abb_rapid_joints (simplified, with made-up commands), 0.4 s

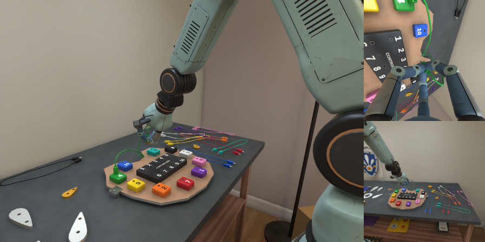R joints 11 12 124 -3 -4 25, 499 -110 891, 58 -14 -80, 66 -49 56, 2, tips 0 -6 144, 10 2 144, -10 2 144. Torso joints 189. Base. Camera 32 391 1143, 53 -80 -27, -83 -56 3
MoveAbsJ [11.4,12.4,124.4,-2.8,-3.6,24.7], v10, fine, tool0;
g_MoveTo 2.2;
Set_thumb [0.0,-6.4,143.6];
Set_index [10.3,2.3,144.0];
Set_middle [-10.1,2.4,143.9];
Set_torso [188.6];
Set_base [0.0,0.0,0.0];

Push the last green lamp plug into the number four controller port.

MoveAbsJ [17.9,14.2,132.0,-9.8,-15.7,12.8], v200, fine, tool0;
g_MoveTo 20.4;
Set_thumb [0.0,7.6,134.6];
Set_index [-22.7,-7.7,119.0];
Set_middle [21.9,-6.5,118.9];
Set_base [-0.1,-0.2,0.0];
